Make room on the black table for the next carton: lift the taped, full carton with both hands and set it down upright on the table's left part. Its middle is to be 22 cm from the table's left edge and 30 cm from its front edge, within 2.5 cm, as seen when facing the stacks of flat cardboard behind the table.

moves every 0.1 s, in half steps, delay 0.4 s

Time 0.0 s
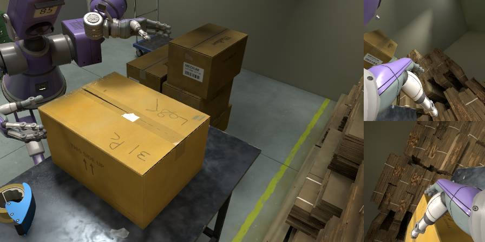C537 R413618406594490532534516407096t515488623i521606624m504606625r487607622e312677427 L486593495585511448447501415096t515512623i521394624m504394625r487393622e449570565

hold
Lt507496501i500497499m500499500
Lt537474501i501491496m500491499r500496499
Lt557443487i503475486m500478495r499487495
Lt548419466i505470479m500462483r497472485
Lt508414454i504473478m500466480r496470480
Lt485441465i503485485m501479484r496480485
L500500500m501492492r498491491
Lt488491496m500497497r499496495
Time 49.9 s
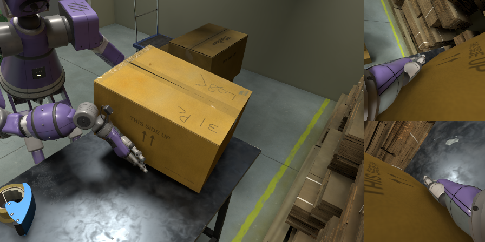C537 R480672440578535553521564426004t555604574i526641600m499603625r483581621e362651435 L508671494507535407426439472010t555396574i527356597m501387625r485415621e439673582

R513486545487510504500m508482500r506486497 L473492470514488498500m511505503r507508500
R515486546488510505500m508483500r506488497 L473490470516488499500m510505504
R515486549488510508500m507485499r505489497 L475488469514488501500m507505504r504508499
R517482549490510509500m505486499r503491497 L476486468517488504500m501506503r501508498
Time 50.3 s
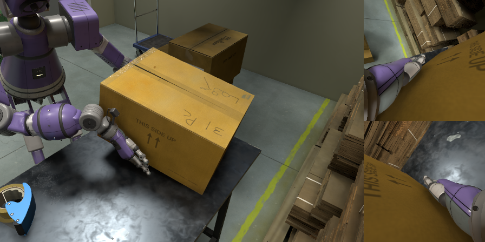C537 R482675440576537553518566427003t555604574i526641600m502602625r486581623e365650437 L509675495506535407428437471009t555396574i527356597m503389623r487415622e439673582

R520480549490512512500m502487500r499492497 L476484468520486507500m496508502r498507498
R520480549491512517500m499488500r496492497 L479486468522486510500m491509501r495507498
R520482552489510518500m495489501r494491498 L480488469524486511500m489506499r494507499
R520480549486510521500m493491502r494493500e551464521 L482490471526484511500m491504498r495506500
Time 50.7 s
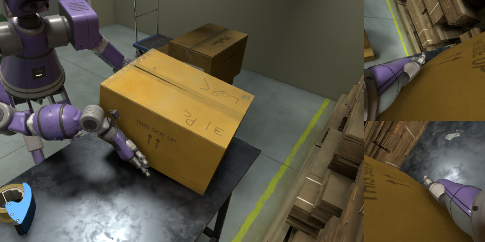C537 R482676440575538554517568429003t555604574i526641600m508602625r491581622e366650437 L509676494505536407430435471010t555396574i527356597m510386626r491415622e439673582

R522482545483512520500m493495502r496496502e549458518 L484492471528484510500m496500497r498502501
R522484545483512520500m495502502r499502503e549456518 L484492471529484508500m504497499r502496502
R522488545m500509500r505507503e547462519 Lm507496500r506492502
Rm507514498r506510501 Lm506497501r504495501
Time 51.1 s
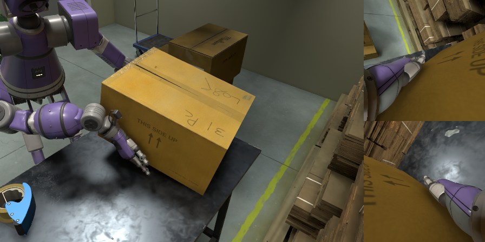C537 R482675441574537556514572432001t555604574i526641600m504597625r485577620e368648438 L508674493502536407434431472007t555396574i527356597m499392625r485419620e441672580

Rm510514496r505504499 L486500472528484501500r503498499
Rm505502498r504501497 Lr502501498
Rm500494500 Lr501502497
Rm498492501r500498497 Lm500492498r501494499
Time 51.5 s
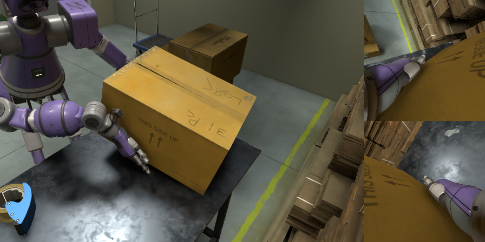C537 R483673441574537556513574434003t555604574i526642600m499602627r486580623e369645436 L508673493501537407437428471009t555397574i527356597m502389624r487415623e443672579

Rm498495501r498494498 Lm501482493r500487500
Rm498494502r497491499 Lm501481492r499481498
Rm498493502r497490501 Lm501483491r497481496
Rm498493502r498490503 Lm500488494r497481495
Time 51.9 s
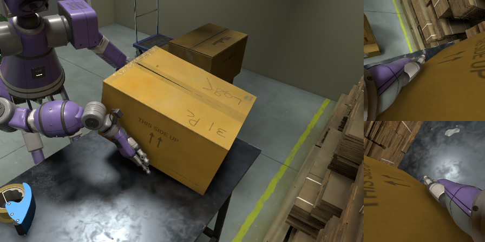C537 R483673441574537556513574434005t555604574i526642599m505606624r490584621e369645436 L508673493501537407437428471009t555396574i527356597m504388624r489415620e444672579

Rm500494501r500492503 Lm500492496r497482493
Rm501496500r503497503 Lm500494497r498483492
Rm503499499r506502500 Lm500494496r499487493
Rm505502498r507505498 Lm500494496r499491496
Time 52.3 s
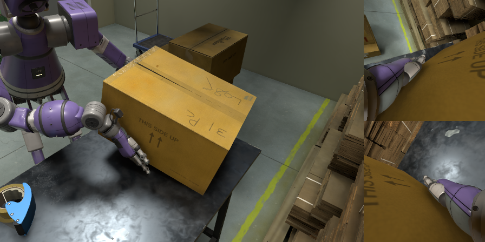C537 R483673441574538556513573433003t555604574i526642599m503601626r485578621e369645436 L508673493501537407437428471021t555396574i527356597m505365615r487392618e443672579

Rm505505498r507508496 Lm500495497r499494497
Rm503505499r505508496 Lr499495497
R521492543m500505500r501506496 Lr500495497
Rm497501502r496500498 Lr500495497
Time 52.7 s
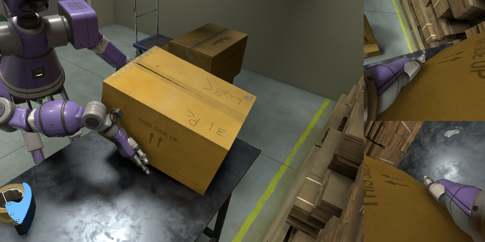C537 R483674441573538556513574433003t555604574i526642599m504600625r488579624e369645436 L508673493501537407437428471026t555396574i527356597m504356610r484371609e443672579

Rm499509499r498504499 Lr500496497
Rm502520494r502512500 Lr500497498
Rm503520493r503519497
Rm501519491r499519496
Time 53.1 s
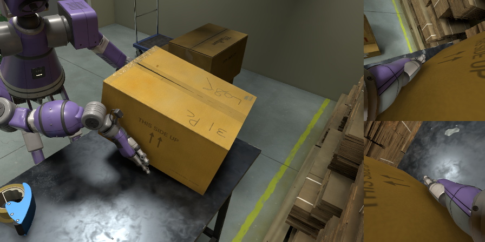C537 R483673441574537557513574434006t555604574i526642599m506607624r492588619e369645436 L508673493501537407437428471028t555396574i527356597m504352607r484364605e444672579

Rm499514492r495519495
Rm498510494r494517494 L487498474
Rm498507497r496513495
Rm498505498r497510496
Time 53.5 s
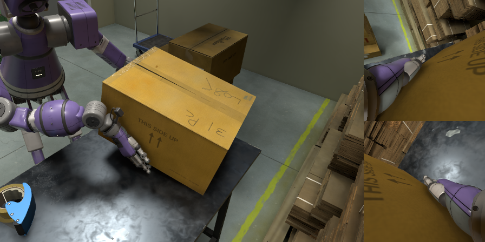C537 R483674442573539556514572432016t555604574i526642599m507627619r492603617e369645436 L507673493501538408436429470027t555396574i527356597m504352607r483360602e444672578

Rm499504498r498507498
Rm499505497r499506498
Rm500505497r499506497
R519492539486514518500r499506496
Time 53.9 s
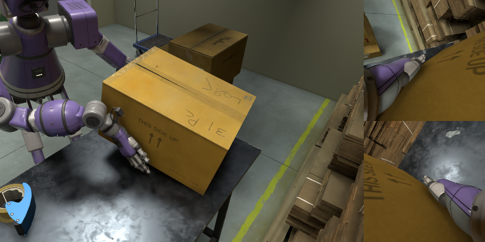C537 R483674442573539556514572432023t555604574i526642599m505641611r486624610e369645436 L507673493501539408436429469027t555396574i527356597m504352607r483360602e444672578

Rr499506496
Rr499505497
R521490538484514512500r500504497 L490496474521484497500
R522488536481514506500 L491494473517486492500
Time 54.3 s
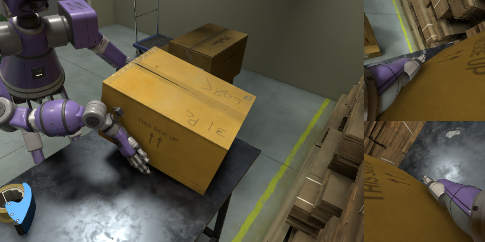C537 R483674442573539556514572432027t555604574i527642599m504648608r484633607e369645436 L507673493501539408436429469027t555396574i527356597m504352607r483360602e444672578

R524488535479512500500 L493492471515486487500
R524486535478512496500 L494494473514486482500
R522488534478514493500 L493496474512484481500e506502486
R521490535478514490500 L490498474511484479500
